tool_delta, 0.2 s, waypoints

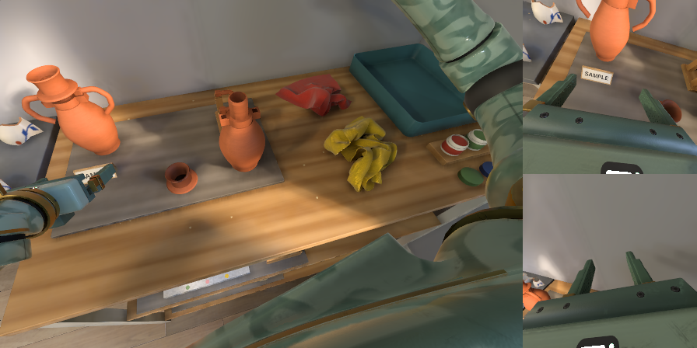R 29 108 584, -64 15 76, 76 -2 64, 55. L -363 369 235, -23 56 79, 96 0 28, 110. Base. Camera 489, 0 84 55, 100 0 0

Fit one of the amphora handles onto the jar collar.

R447478502514475488489 L487479502501498499500 B500500501
